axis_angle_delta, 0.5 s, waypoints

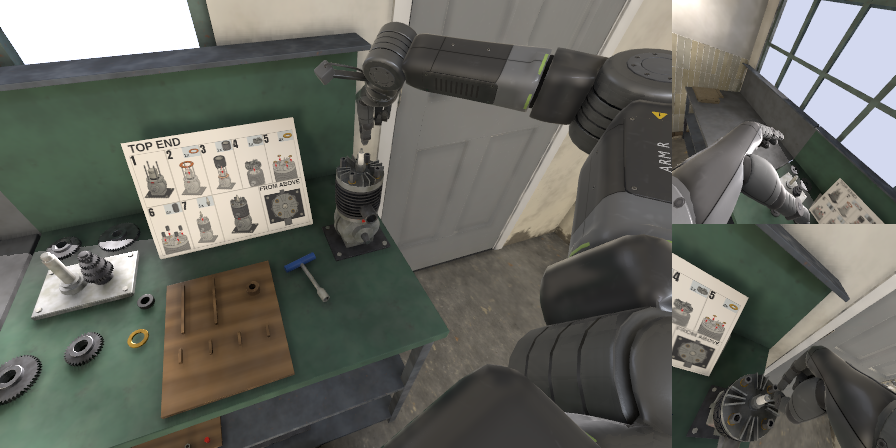R 539 -441 1111, 0 0 -100, 86 -50 0, 0, tips 16 38 122, 17 55 123, 6 43 73, -10 40 65, -21 39 59. L 281 351 1432, 71 -55 -43, -63 -78 -3, 96, tips 15 12 123, 21 -106 124, 4 -106 125, -13 -107 122, -28 -104 102. Base. Head -34 45. Camera 58 -45 1472, 58 -39 -71, -55 -83 0

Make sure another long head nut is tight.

right position: 0.6 -0.9 -0.1; rotation: 0.00 0.01 1.00 21.9; gripper: 0.8; thumb: -0.1 -0.8 0.3; index: -0.1 0.8 0.3; middle: 0.0 0.0 0.1; ring: 0.0 0.0 0.1; little: 0.0 0.0 0.0
left position: 0.0 0.0 0.0
base: 0.0 0.0 0.0
head: 0.1 0.0
